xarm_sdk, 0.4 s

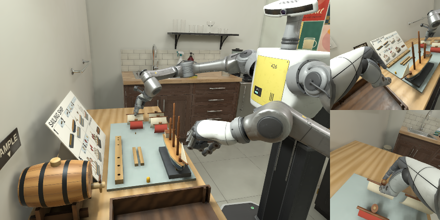R 706 -368 89, 38 3 -93, 7 -100 0, 9, tips 16 32 134, 17 68 135, 7 48 74, -11 44 65. L 531 309 218, 14 -45 -88, -88 35 -32, 18, tips 15 -27 135, 17 -75 136, 7 -47 80, -11 -43 71. Base. Camera 721 843 536, -15 -93 -34, -99 15 2
right.set_servo_cartesian([705.8, -368.3, 88.8, -179.9, -22.1, 3.7])
right.set_gripper_position(75)
right.move_thumb(15.5, 32.2, 134.2)
right.move_index(16.7, 67.6, 135.3)
right.move_middle(7.1, 47.6, 73.7)
right.move_ring(-10.7, 44.3, 65.1)
left.set_servo_cartesian([530.9, 309.5, 218.5, -160.0, -20.0, -119.1])
left.set_gripper_position(147)
left.move_thumb(14.6, -27.0, 134.6)
left.move_index(16.7, -75.0, 135.7)
left.move_middle(7.1, -47.2, 80.1)
left.move_ring(-10.8, -43.4, 71.2)
base.move(0.0, 0.0, 0.0)

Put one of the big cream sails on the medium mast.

right.set_servo_cartesian([705.5, -368.3, 98.0, -179.9, -22.1, 3.7])
right.set_gripper_position(0)
right.move_thumb(15.5, 38.8, 132.2)
right.move_index(17.3, 61.2, 133.4)
right.move_middle(7.1, 47.6, 71.5)
right.move_ring(-10.7, 44.9, 63.5)
left.set_servo_cartesian([530.9, 309.7, 218.5, -160.0, -20.0, -119.1])
left.set_gripper_position(145)
left.move_thumb(14.6, -27.1, 134.6)
left.move_index(16.6, -74.9, 135.7)
left.move_middle(7.1, -47.4, 80.2)
left.move_ring(-10.8, -43.5, 70.8)
base.move(0.1, 0.1, 0.0)
